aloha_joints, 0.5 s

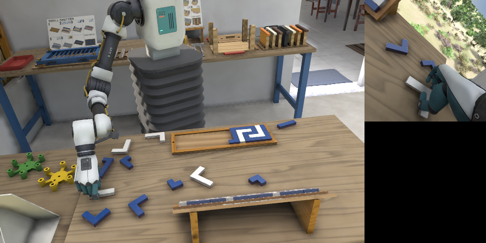R joints 9 32 81 24 -55 13, 485 -470 837, 0 0 -100, 97 -26 0, 16, tips 18 25 106, 17 69 108, 6 43 74, -10 40 66, -21 39 59. Torso joints 423. Base. Camera 1275 -446 1536, -80 31 -52, 41 91 -8
[0.158, 0.552, 1.416, 0.411, -0.958, 0.219, 0.17, 0.018, 0.025, 0.106, 0.017, 0.069, 0.108, 0.006, 0.043, 0.074, -0.010, 0.040, 0.066, -0.021, 0.039, 0.059, 0.423, 0.000, 0.000, 0.000]

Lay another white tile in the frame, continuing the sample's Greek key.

[0.164, 0.537, 1.379, 0.404, -0.928, 0.203, 0.15, 0.018, 0.028, 0.106, 0.017, 0.066, 0.108, 0.006, 0.044, 0.073, -0.010, 0.040, 0.066, -0.021, 0.039, 0.060, 0.423, 0.000, 0.000, 0.000]
